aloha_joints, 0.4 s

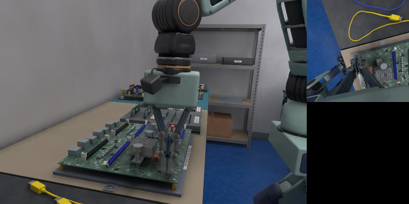R joints -45 31 -1 88 0 61 135, 411 376 40, 0 0 -100, 100 -1 0, 0. Torso joints 272. Base. Camera 354 792 252, 21 -96 -21, -97 -22 3
[-0.789, 0.537, -0.014, 1.544, 0.007, 1.058, 2.358, 0.00, 0.272, 0.000, 0.000, 0.000]

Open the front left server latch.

[-0.794, 0.558, -0.013, 1.537, 0.008, 1.047, 2.363, 0.00, 0.271, 0.000, 0.000, 0.000]
